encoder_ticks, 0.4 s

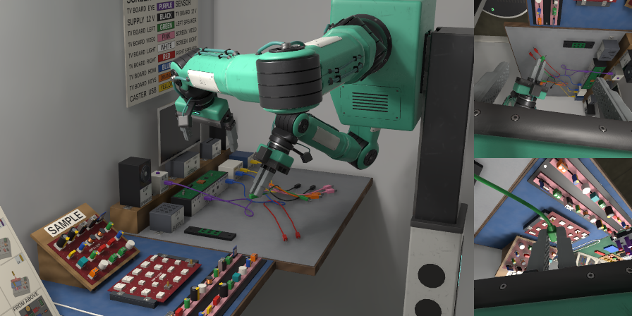R joints 11 14 -62 125 9 -86 15, 344 74 193, 31 41 -85, -79 61 0, 11. L joints 44 91 -52 133 109 -63 -61, 377 308 389, 3 -51 -86, 99 -11 9, 110. Torso joints 848. Base. Camera -227 1705 803, 34 -89 -29, -93 -36 1
2172,2208,1344,3471,2153,1064,2223,11,2554,3079,1461,3567,3283,1327,1356,110,848,0,0,2048

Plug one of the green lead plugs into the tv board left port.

2161,2039,1300,3396,1980,964,2349,0,2554,3077,1461,3568,3281,1327,1359,110,848,0,0,2048
